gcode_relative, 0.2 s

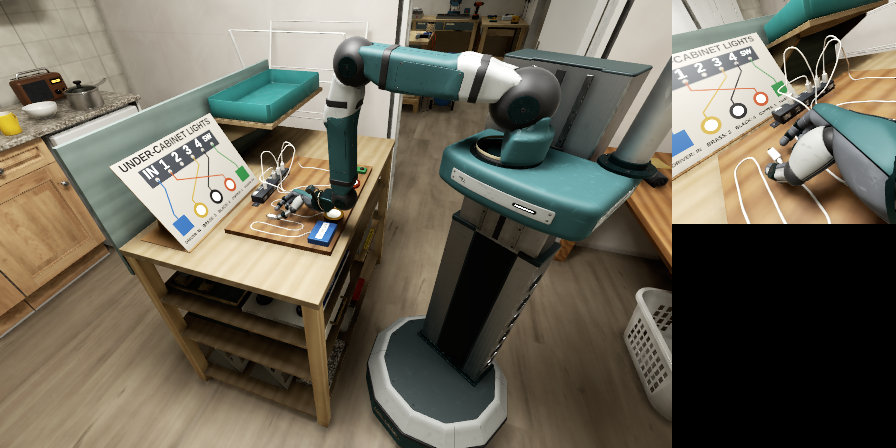R 364 -497 49, 81 -31 -50, -36 -93 0, 20, tips 15 22 124, 15 71 125, 6 43 74. Base. Camera 696 269 644, -46 -63 -62, -80 60 -2

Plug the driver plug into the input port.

G91 G1 X0.0 Y0.2 Z-1.0
